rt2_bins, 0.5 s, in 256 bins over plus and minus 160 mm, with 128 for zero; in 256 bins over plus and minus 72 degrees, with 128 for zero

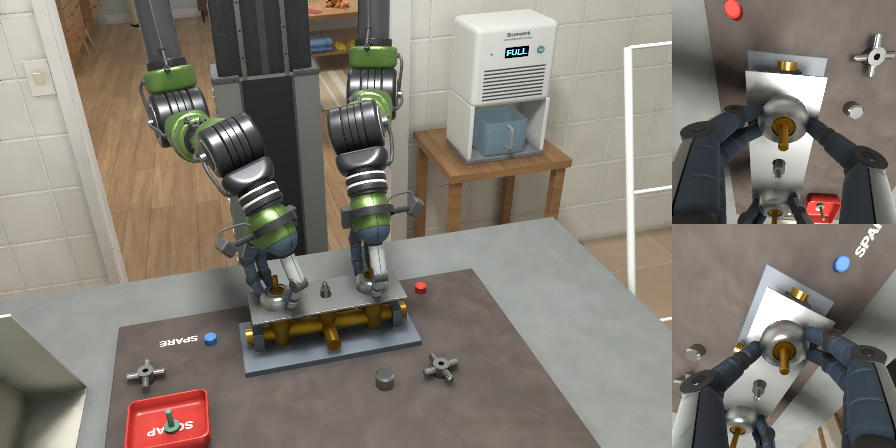R 576 -76 118, 0 0 -100, -85 -53 1, 42, tips 0 -30 145, 12 28 147, -12 28 146. L 576 72 116, -1 0 -100, 100 0 -1, 41, tips 0 30 145, 12 -29 146, -12 -28 146. Base. Camera 1346 -131 693, -84 17 -51, 22 98 -4

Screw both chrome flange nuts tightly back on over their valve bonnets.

0 127 128 128 128 129 163 157 128 114 131 128 140 131 128 139 130 127 129 128 128 129 163 157 128 142 131 128 117 130 128 119 130 128 128 128
